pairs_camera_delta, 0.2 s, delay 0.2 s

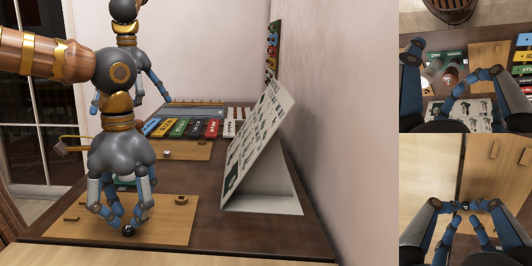R -145 162 604, 1 95 30, 66 -23 71, 34, tips 0 -27 178, 27 0 178, 0 27 179, -27 0 179. L -210 -86 945, 2 95 31, -56 -24 79, 12, tips 0 16 163, 121 0 174, 0 -16 163, -126 0 173. Base. Camera 390, -1 -95 -30

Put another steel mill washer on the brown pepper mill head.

R: position x=+0 y=+1 z=-1 rotation rx=+0.1 ry=+0.0 rz=+0.0 grip=+1 thumb thumb_x=+0 thumb_y=+0 thumb_z=+0 index index_x=+0 index_y=+0 index_z=+0 middle middle_x=+0 middle_y=+0 middle_z=+0 ring ring_x=+0 ring_y=+0 ring_z=+0 | L: position x=+13 y=+28 z=-46 rotation rx=-0.6 ry=+4.8 rz=+1.8 grip=-12 thumb thumb_x=+0 thumb_y=-4 thumb_z=-3 index index_x=+0 index_y=+0 index_z=+0 middle middle_x=+0 middle_y=+6 middle_z=-4 ring ring_x=+0 ring_y=+0 ring_z=+0 | base forward=+0 left=+0 turn_left=+0.0
